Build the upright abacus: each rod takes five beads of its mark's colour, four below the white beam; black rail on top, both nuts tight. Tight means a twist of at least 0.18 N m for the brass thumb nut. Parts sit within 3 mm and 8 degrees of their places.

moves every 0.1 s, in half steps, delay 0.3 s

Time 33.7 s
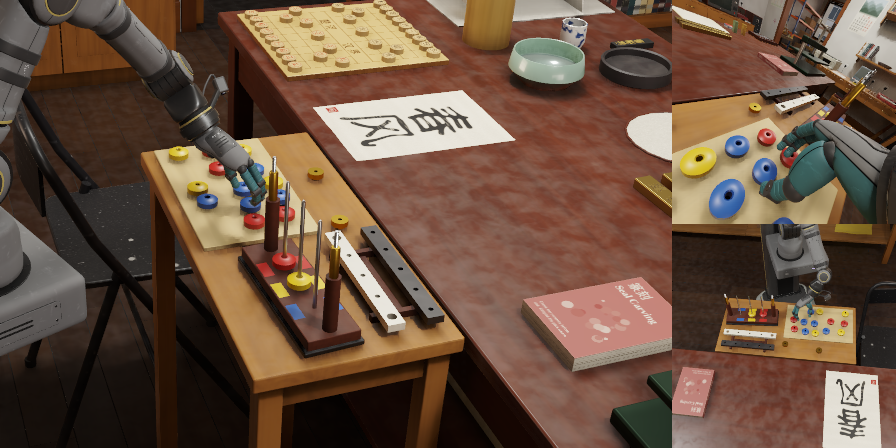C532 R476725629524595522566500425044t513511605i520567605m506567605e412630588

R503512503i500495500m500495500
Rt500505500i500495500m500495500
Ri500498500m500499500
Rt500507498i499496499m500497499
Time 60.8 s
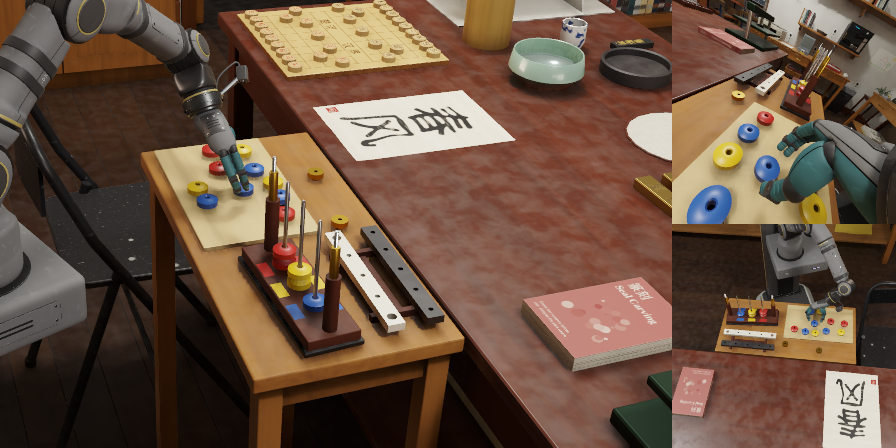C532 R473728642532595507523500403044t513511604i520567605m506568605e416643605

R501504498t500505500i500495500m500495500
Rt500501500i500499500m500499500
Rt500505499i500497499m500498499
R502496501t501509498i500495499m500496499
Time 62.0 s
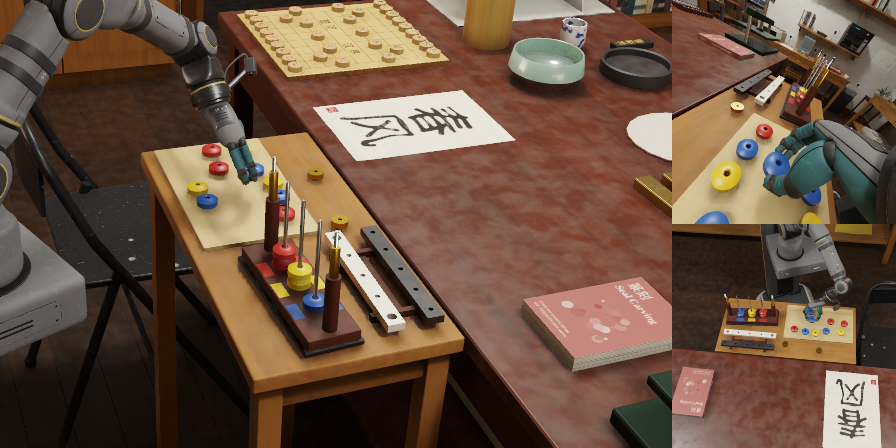C532 R477720638532594508523500403029t513519604i520560606m505560605e417641602

R559418412
R556424407i500497500
R552430399
R548436392t500504499i499498500m500499500
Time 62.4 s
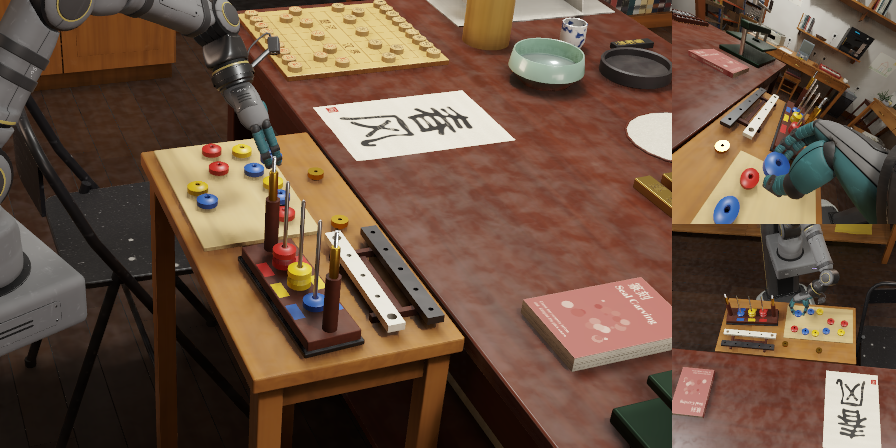C532 R487705624532594508523500403029t513518605i520559605m505560605e415633592

R544444386t500503499
R541452383
R536462379t500502500
R531470375m500499500
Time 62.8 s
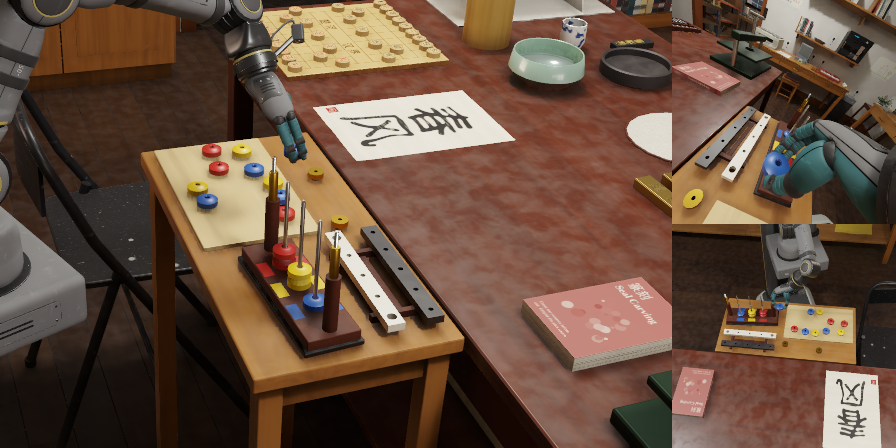C532 R496693606532595508523500403029t513518605i520560606m505560605e413628583

R525478372
R521486372i500499500
R517492377
R513500391t500502500
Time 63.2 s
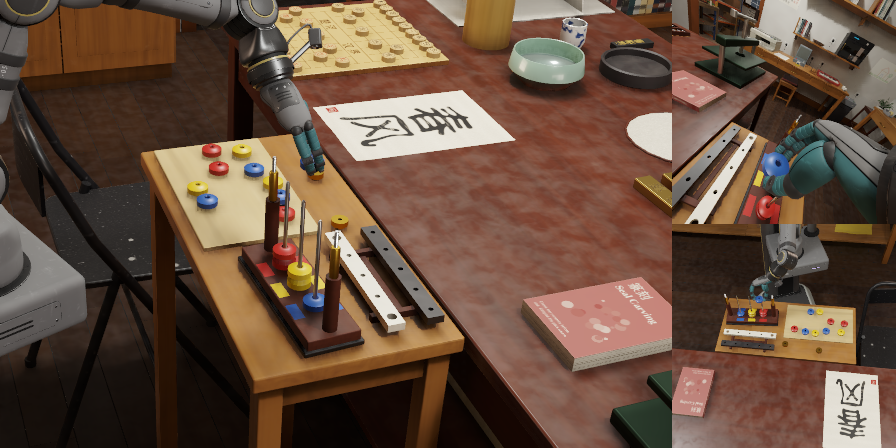C532 R502686585532595508523500403030t513517605i520559606m505560605e409625575

R507512420
R505522453
R502520482
R502512494
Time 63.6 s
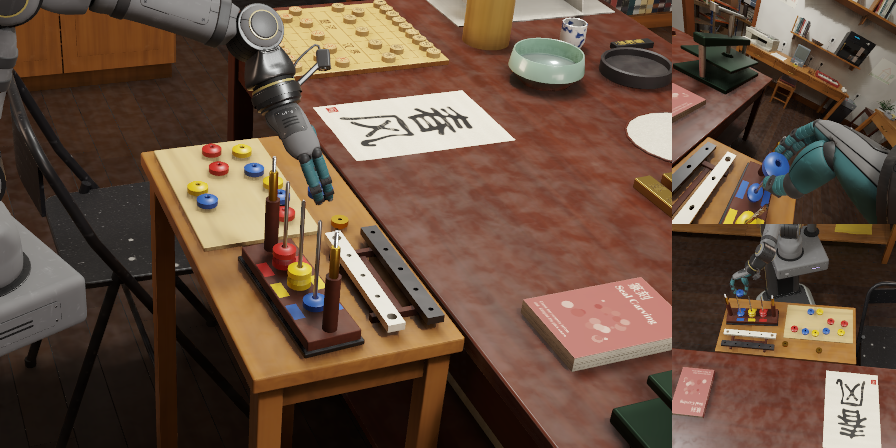C532 R504685563532595508523500403030t513517605i520560606m505560606e406623570

hold
hold
hold
hold
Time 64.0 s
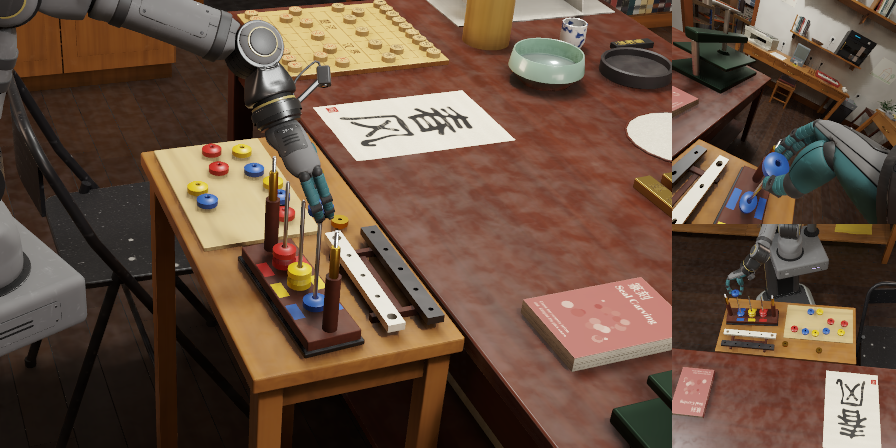C532 R505688559532594508523500403030t513517605i520560606m505560606e407623569

hold
hold
R501500503
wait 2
R499510502
R499518502
R499528502
R502532501
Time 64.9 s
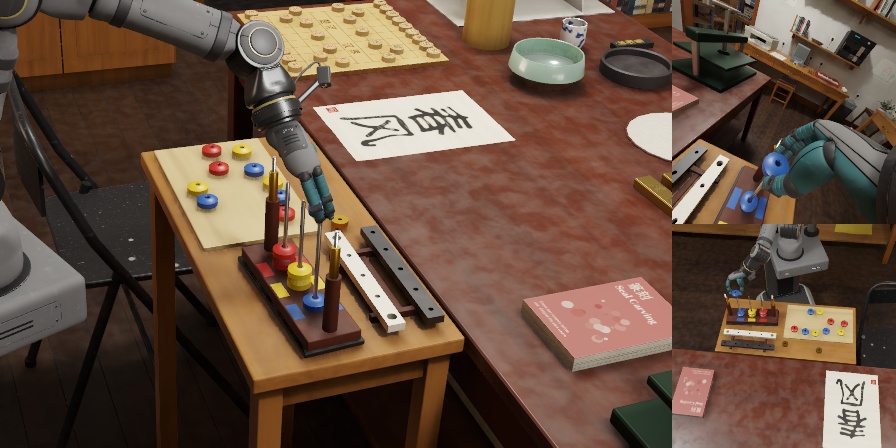C532 R505689560532594508523500403030t513517605i520560606m505560606e407623569

R502548501
R502564501
R502580501
R500588500
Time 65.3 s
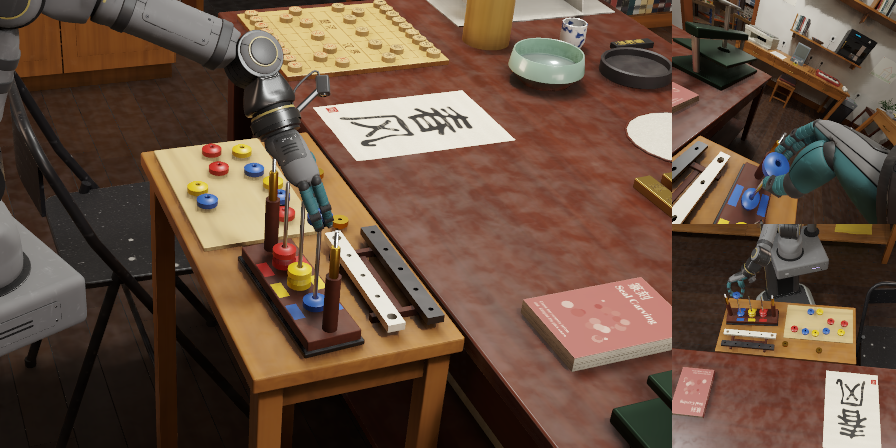C532 R505694560532594508523500403030t513517605i520560606m505560606e409624570

R500592500
R500590500e538522525
R500576500m500500499
R500556500t500501500
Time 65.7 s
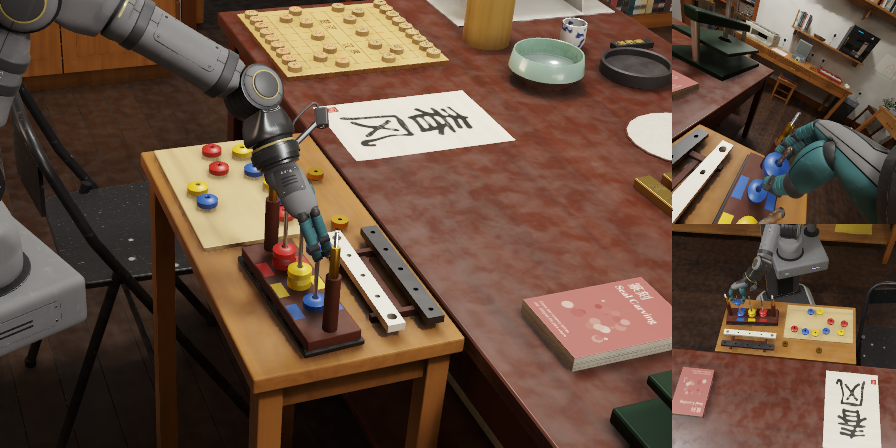C532 R505706560532595508523500403030t513517605i520560606m505560606e413626571

R500532500i500499500m500499500
Rt500499500i500501500m500500501
Rt500499500i500502500m500501501
Rt500498500i500503500m500502500
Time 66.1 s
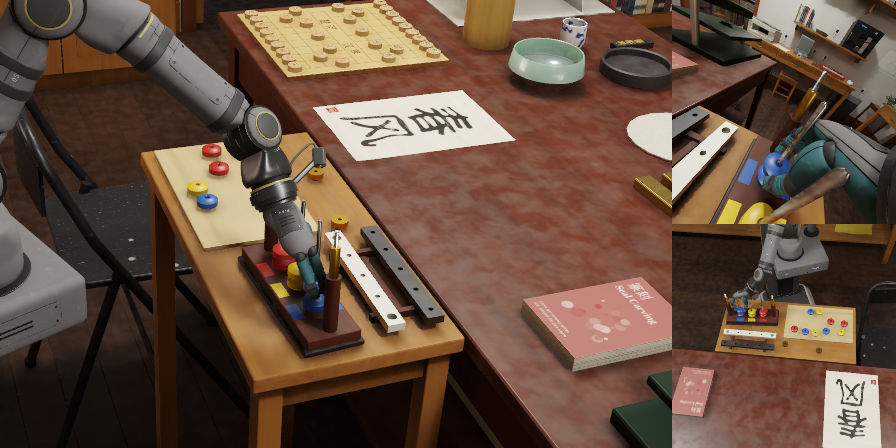C532 R505720560532595508523500403030t513518605i520560606m505560605e419629575

Rt500497500i500503500m500503500
Rt500495500i500506500m500505500
Rt500497500i500504500
Ri500502499
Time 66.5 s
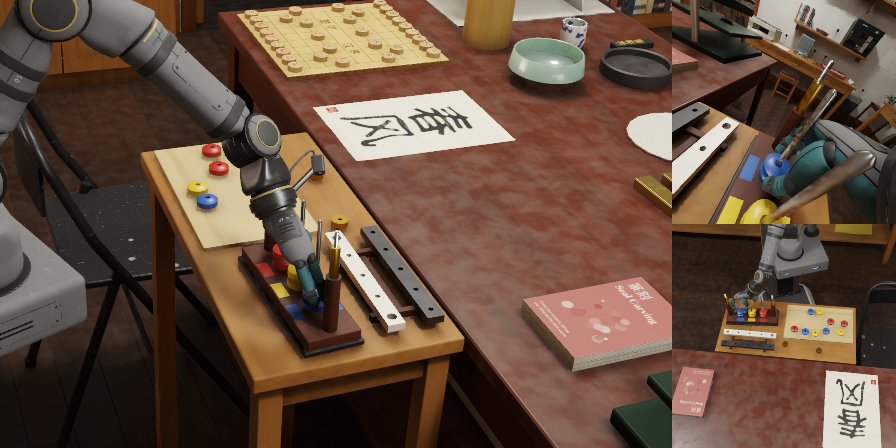C532 R505722560532594508523500403033t512516605i520562606m505561606e420630575

Rm500500499
hold
Rt500500499
hold
hold
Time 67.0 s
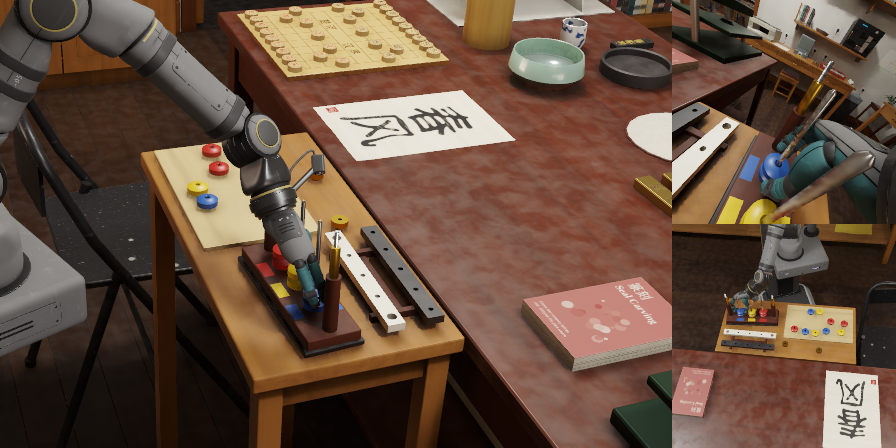C532 R505722560532594508523500403040t512513605i520566605m505565605e420630575

hold
R492482497
R480466496
R459458491
R441464493t500498500i500502500m500502500
R430468513500498500500
R429466542500496500500
